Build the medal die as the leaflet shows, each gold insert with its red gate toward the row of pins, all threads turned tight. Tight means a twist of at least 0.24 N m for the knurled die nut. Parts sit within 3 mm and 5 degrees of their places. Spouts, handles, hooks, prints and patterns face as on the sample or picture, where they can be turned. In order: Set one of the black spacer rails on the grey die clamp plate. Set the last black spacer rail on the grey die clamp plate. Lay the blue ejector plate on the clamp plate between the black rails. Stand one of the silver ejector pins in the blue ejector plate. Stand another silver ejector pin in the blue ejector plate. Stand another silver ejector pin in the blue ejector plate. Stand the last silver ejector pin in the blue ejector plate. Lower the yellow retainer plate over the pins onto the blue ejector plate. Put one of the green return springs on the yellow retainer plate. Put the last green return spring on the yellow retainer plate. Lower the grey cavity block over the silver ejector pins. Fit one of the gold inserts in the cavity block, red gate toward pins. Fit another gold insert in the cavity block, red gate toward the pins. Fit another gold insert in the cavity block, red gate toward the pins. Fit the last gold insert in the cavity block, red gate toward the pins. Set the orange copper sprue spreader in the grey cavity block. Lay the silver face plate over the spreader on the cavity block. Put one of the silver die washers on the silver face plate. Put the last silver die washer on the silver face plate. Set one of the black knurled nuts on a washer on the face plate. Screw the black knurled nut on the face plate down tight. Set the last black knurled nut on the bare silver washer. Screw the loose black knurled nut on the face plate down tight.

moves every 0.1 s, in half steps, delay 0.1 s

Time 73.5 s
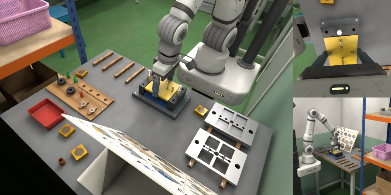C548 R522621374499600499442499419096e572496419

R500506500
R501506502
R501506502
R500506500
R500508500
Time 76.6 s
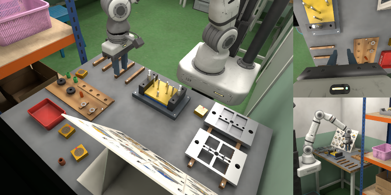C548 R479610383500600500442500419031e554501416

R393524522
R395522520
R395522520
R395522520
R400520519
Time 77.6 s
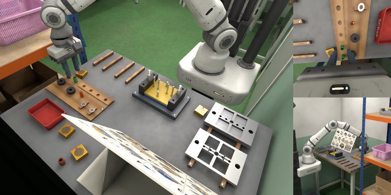C548 R433622392500600500442500419031e516524413

hold
hold
hold
R502518501
R502536501
R502542501
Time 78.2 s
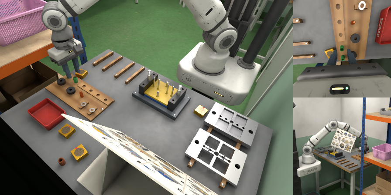C548 R433625392499600500442499419031e516525413

R500534500
R502520501
hold
hold
R499498502500500500468
hold
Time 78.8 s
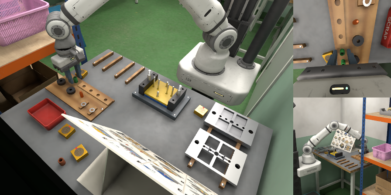C548 R433631392499600500442499419031e514528412

hold
hold
hold
hold
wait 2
R500482500
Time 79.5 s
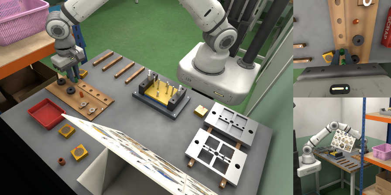C548 R433631392499600500442500419015e513528412

R502466499
R509458496
R516462494
R529468493
R544476489
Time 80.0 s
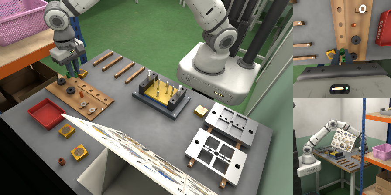C548 R436622391499600500442499419015e517524413

R567482480
R588486473
R601486471
R603486469
R603486469
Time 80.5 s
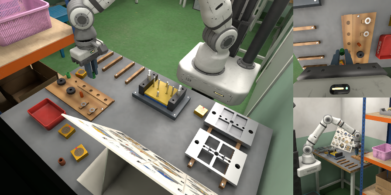C548 R457618385499600500442499419015e532512412

R605486470
R605486472
R603488471
R603488469
R605486470
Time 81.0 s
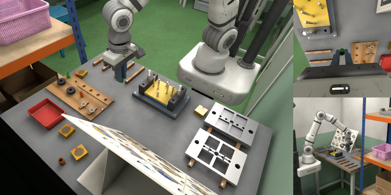C548 R485614376499600500442499419015e551502413

R605486470
R601486471
R590488472
R576494477
R549508486
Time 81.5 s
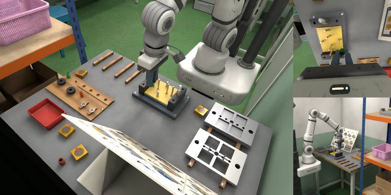C548 R512611368499600500442499419015e569497417

R522520493
R507516498
hold
hold
R500500500
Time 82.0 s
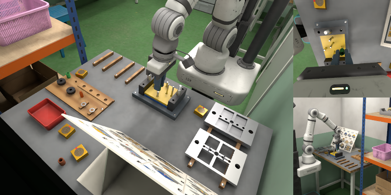C548 R517614367499600499442499419015e571496417

hold
R500508500
R500516500
R500520500
R500520500
R500522500
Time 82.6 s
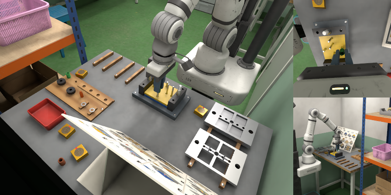C548 R517617367499600500442499419015e569497416

R500522500
R500518500
R500516500
R500510500
hold
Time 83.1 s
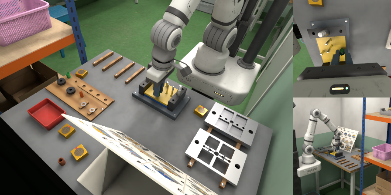C548 R517622367499600499442499419015e566498413

hold
R500500500500500500511
hold
hold
hold
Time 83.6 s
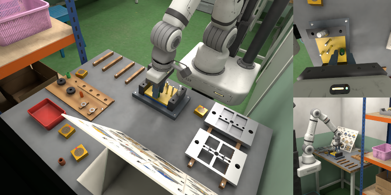C548 R517623367499600499442499419026e566498412

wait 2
R500480500
R498462501500500500505
R484462506499504502500
R466474510501508502500
R440488517503510503500
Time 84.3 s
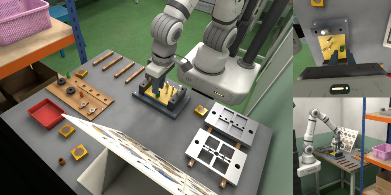C548 R516617367499600499441499419028e569497415

R417498524505512505500
R403504530507516506500
R396506533507518506500
R394506534506516508500
R392506534506516508500
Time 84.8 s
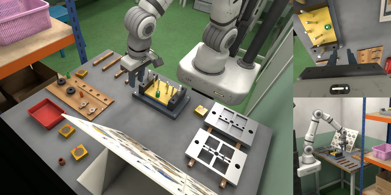C548 R494616374495600504431500428031e558500413

R394504532507516506500
R392504532507516506500
R392504534508518508500
R394506534508518508500
R394506532507516506500
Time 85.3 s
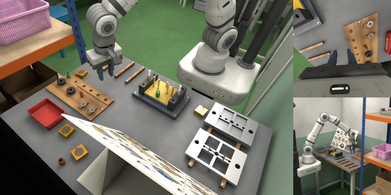C548 R465617384491599511420500439031e541508410

R394504532507516506500
R394504532509516506500
R398504533509516504500
R412504529507514504500
R427504524505512505500
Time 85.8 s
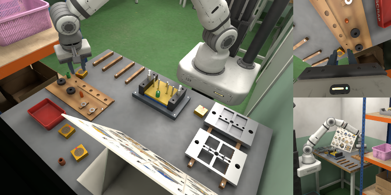C548 R436618393489597520412500452031e522521409

R453510515503508503500
R475518508
R491514502501502502500
hold
R501500498500500500500
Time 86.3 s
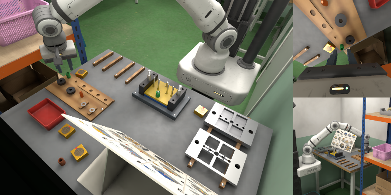C548 R425621397489597523409500459031e514529408

R500500500
hold
hold
hold
R499518504
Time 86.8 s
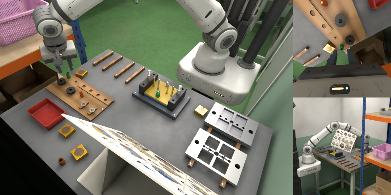C548 R425621397489597523409500459031e514529408

R499534510
R499540512
R498534508
R499520504
hold
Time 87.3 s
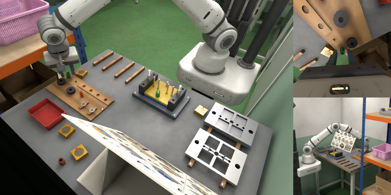C548 R424630399489597523409500459031e511531408

hold
R500498500500500500468
hold
R500500500
hold
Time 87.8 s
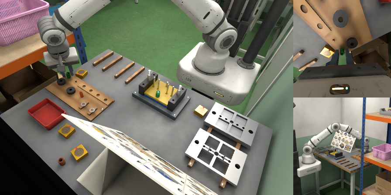C548 R424630399489597523409500459016e511532408

hold
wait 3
R502478501
R504454501
R513436499
R524432496
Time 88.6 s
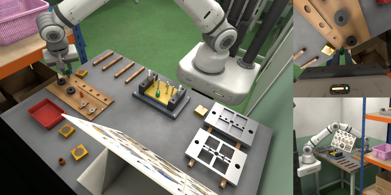C548 R425625399489597523409500459015e513530409

R544438491
R563450490
R582466486
R597476484
R606482482
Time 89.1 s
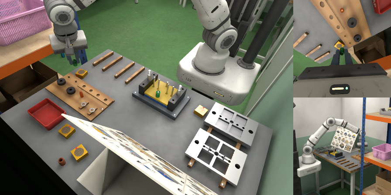C548 R438611396489597523409499459015e526517410

R608484483
R608486483
R608484481
R608484481
R608486481
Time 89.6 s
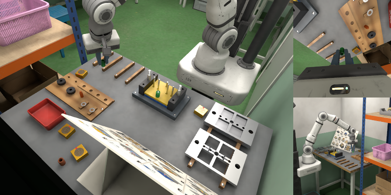C548 R467606391488597523409499458015e547504413

R608486483
R606484482
R606484480
R608484481
R608486481
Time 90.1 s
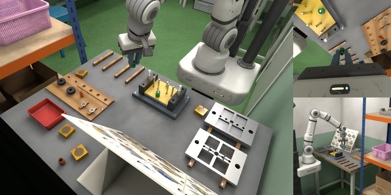C548 R497602386488597523409499458015e568497419

R604488482
R589500484
R572514486
R553534489
R535548493
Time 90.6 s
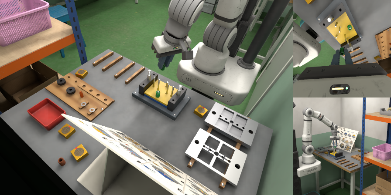C548 R522602381489597523409499458015e581494426

R519550497
R507544498
R502526499
hold
hold
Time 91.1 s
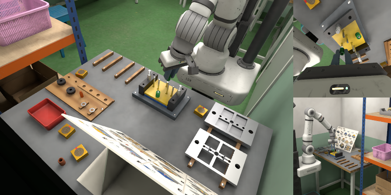C548 R527613380489597523409500459015e578495422

hold
R498508499
R500516500
R500520500
R500520500
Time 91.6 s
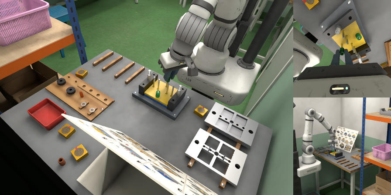C548 R527615380489597523409500459015e577495421

R500522500
R500522500
R500518500
R500516500
hold
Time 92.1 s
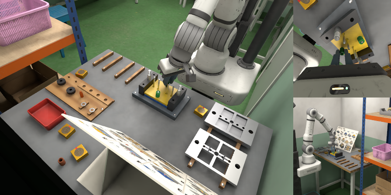C548 R527620380489597523409500459015e574496417

hold
hold
R500500500500500500512
hold
hold
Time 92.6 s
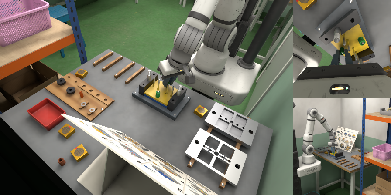C548 R527622380489597523409500459020e573496416

hold
hold
hold
R500478500
R501454498500498500521
R507442498500490500500
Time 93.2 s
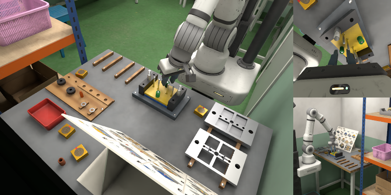C548 R527618380489597523409500458027e574496417

R513442491500480500500
R521448483500474500500
R531458475498472499500
R544474468495470497500
R554488458492466492500
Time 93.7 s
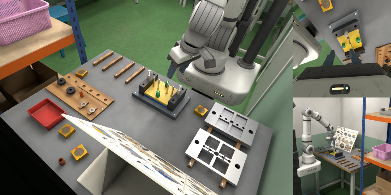C548 R533605376485597519420499440048e583494428

R569502448490460489500
R585510437490452489500
R592512433492448490500
R594514434493448488500
R594514434493448486500
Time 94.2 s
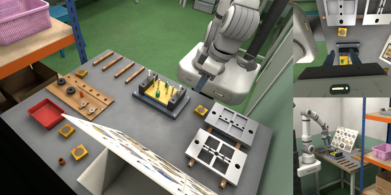C548 R555606360488599506451499413048e585494430

R594512434495448486500
R586512440497452487500
R576512447497458489500
R558516459498466491500
R540522473500474492500
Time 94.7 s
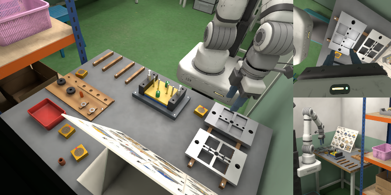C548 R577609344497600500493499400048e585495420

R523530483500482494500
R513534491499486498500
R505524497
hold
hold
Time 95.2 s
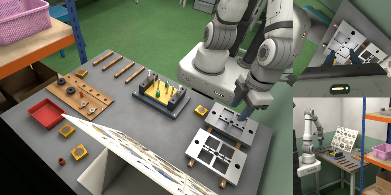C548 R582616341500600499507499400048e585496412

hold
R501518498
R501538496
R502546494
R501546496
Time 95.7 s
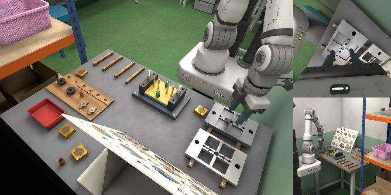C548 R582621340500600499507499400048e585497409

R501538498
R498530499
R500516500
hold
hold
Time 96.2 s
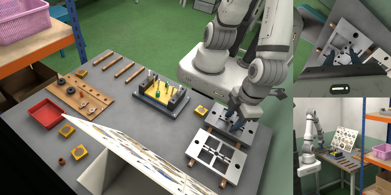C548 R582629340500600499507499400048e585499401

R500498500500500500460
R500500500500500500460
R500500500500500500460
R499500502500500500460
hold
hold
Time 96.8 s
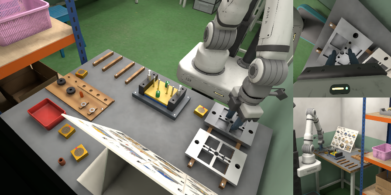C548 R582629340500600499507499400038e585499401

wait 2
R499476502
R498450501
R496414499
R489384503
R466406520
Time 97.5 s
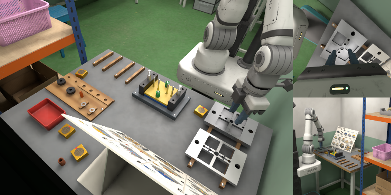C548 R581617340500600499507499400036e585497408

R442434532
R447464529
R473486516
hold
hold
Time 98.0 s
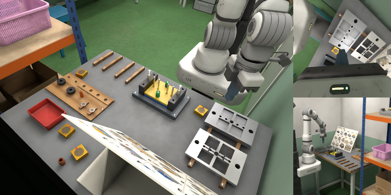C548 R571604346500600499507499400000e585494424

hold
R507492498500500500540
R517490492500500500540
R534508482500498500540
R546530475500498500538
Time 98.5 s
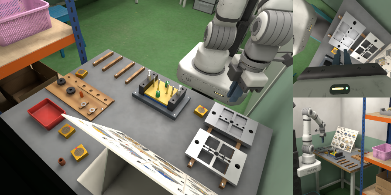C548 R574603345500600499507499400014e585494424

R542548476500498500500
R529554485
R514552493
R505542497
R500524500
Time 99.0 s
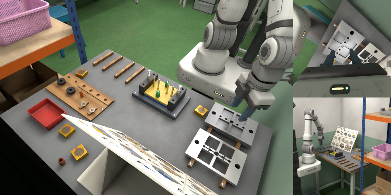C548 R582616340500600499508499400048e585496412

hold
hold
hold
R500516500
R502532501
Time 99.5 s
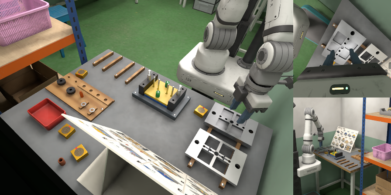C548 R582618340500600499508499400048e585496410

R502538501
R500538500
R499532502500498500500
R500526500
R500514500500500500500
